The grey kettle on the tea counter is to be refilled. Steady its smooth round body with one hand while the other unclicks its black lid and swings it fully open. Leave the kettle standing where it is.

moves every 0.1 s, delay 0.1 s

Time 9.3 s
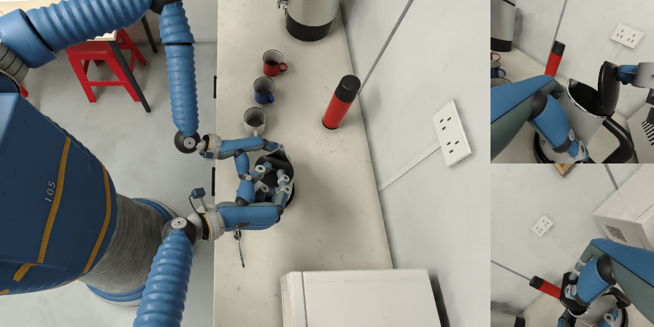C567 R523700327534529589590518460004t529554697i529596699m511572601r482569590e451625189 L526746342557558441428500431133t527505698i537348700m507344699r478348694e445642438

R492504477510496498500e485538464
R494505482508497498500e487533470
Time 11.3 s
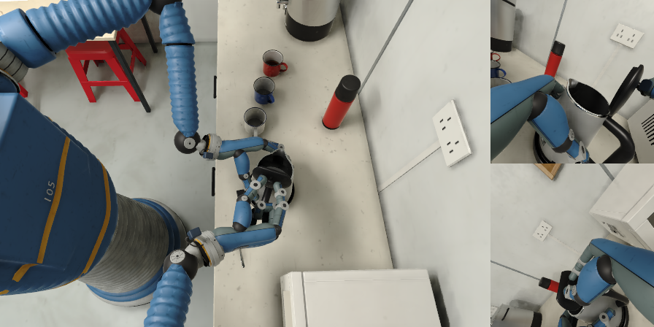C567 R521701319530516594592521467008t530551698i529598699m511572601r482569590e446637177 L526746341557558441428500431137t527508698i537346700m507343699r478347694e445642438

Lt500503500i500496500m500496500
Rt499498500m500499503r500499502 Li500497500r500497500
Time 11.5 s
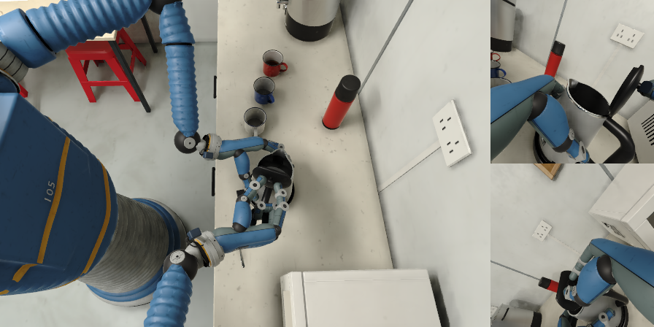C567 R521702319530516594592521467010t529550698i529599699m511572601r482569590e446637177 L526746341557558441428500431141t527510698i537344700m507341699r478344694e445642438

Rt499497500i500502501m500500503r500498508 Lt499500500i500498500m500499500r500496500
R497495496499500499500t498489500i498511501m500499511r500495510 L496496503t500506498i500496500m500492500r500491500
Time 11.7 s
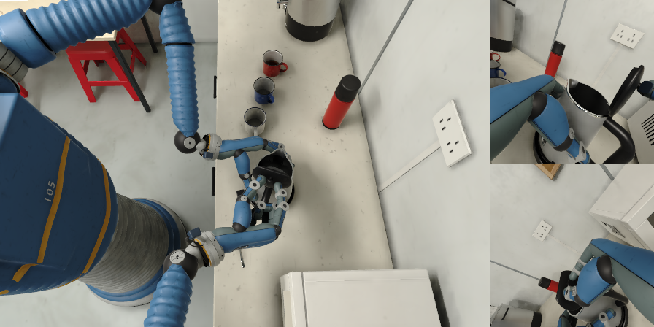C567 R521702319530516594592521467011t528548698i529600699m511571603r482568593e446637177 L526746342557558441428500431145t527511698i537341700m507339699r478341694e445642438

R495490490497501500500t498486500i498515500m500499507r500496511 L492492507i500496500r500491500
R491481481495502500500i498512500m500496508r500499508 L485484514t500506499i500495499m500494500r500493500
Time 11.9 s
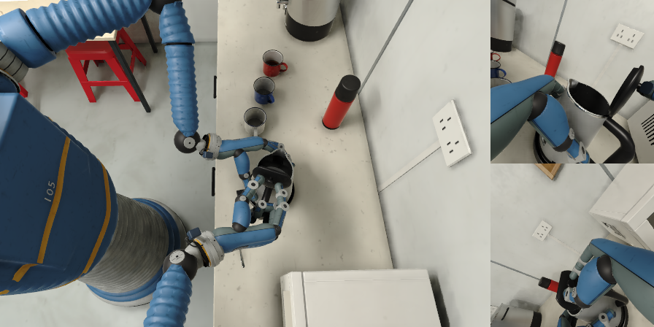C567 R520701318530517594592521467023t527540698i528609700m511570610r482564600e445636176 L526745342557558441428500431154t527515696i537338700m507333699r478334694e445642439

R485471475492502500500m499498506r500501506 L478477521i500495499
R479465471490502500500m499499506r500501503 L472471528
